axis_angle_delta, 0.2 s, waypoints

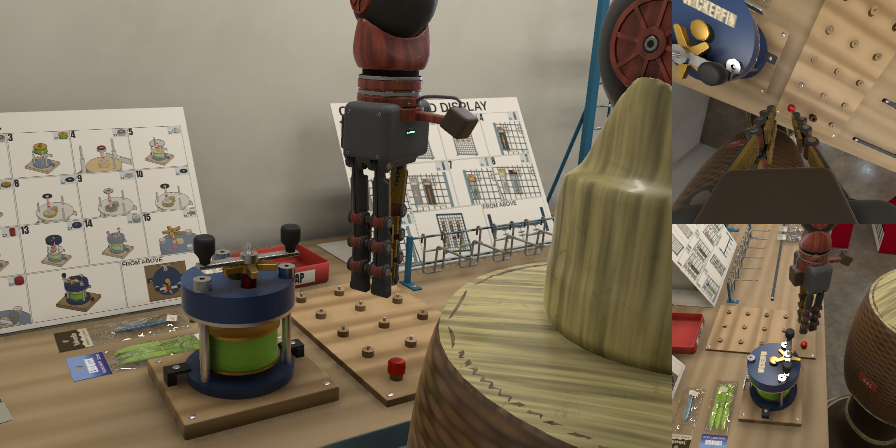R 291 -178 139, 0 1 -100, -22 -98 -1, 25. Camera 84 472 385, 36 -89 -28, -93 -38 2

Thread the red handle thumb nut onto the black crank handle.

position: -1.5 -1.1 -4.7; rotation: -0.03 0.00 -1.00 15.5
